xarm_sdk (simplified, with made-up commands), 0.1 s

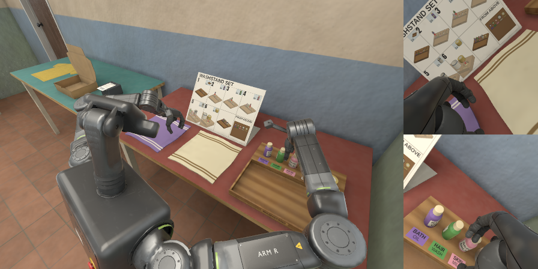R 656 -220 141, 0 0 -100, 98 18 0, 44, tips 15 17 124, 24 76 125, 6 76 125, -10 41 66, -22 39 60. L 465 265 122, -1 0 -100, -100 -1 1, 44, tips 15 -18 124, 24 -77 125, 6 -76 125, -10 -40 66, -21 -39 60. Base. Camera 23 -363 707, 54 55 -64, 70 -72 -2
right.set_servo_cartesian([656.4, -220.1, 141.2, 179.8, 0.0, 100.3])
right.set_gripper_position(385)
right.move_thumb(15.1, 17.5, 124.0)
right.move_index(23.6, 76.1, 125.0)
right.move_middle(6.3, 75.8, 125.4)
right.move_ring(-9.7, 40.5, 65.9)
right.move_little(-21.7, 39.1, 59.8)
left.set_servo_cartesian([465.0, 265.1, 121.6, 179.7, 0.1, -89.6])
left.set_gripper_position(389)
left.move_thumb(15.0, -17.5, 123.9)
left.move_index(23.8, -76.7, 125.2)
left.move_middle(6.2, -76.3, 125.2)
left.move_ring(-9.7, -40.1, 66.4)
left.move_little(-21.3, -38.9, 59.9)
base.move(0.0, 0.0, 0.0)

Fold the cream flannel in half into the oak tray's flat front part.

right.set_servo_cartesian([629.5, -165.8, 141.3, 180.1, 0.0, 101.0])
right.set_gripper_position(392)
right.move_thumb(15.2, 16.9, 124.1)
right.move_index(23.6, 76.4, 125.1)
right.move_middle(6.3, 76.1, 125.5)
right.move_ring(-9.8, 40.6, 66.0)
right.move_little(-21.1, 39.1, 59.3)
left.set_servo_cartesian([478.5, 256.3, 108.3, 180.0, 0.3, -89.1])
left.set_gripper_position(392)
left.move_thumb(15.1, -17.1, 123.9)
left.move_index(23.8, -76.5, 125.7)
left.move_middle(6.2, -76.2, 125.5)
left.move_ring(-9.8, -40.2, 66.5)
left.move_little(-21.1, -38.9, 60.0)
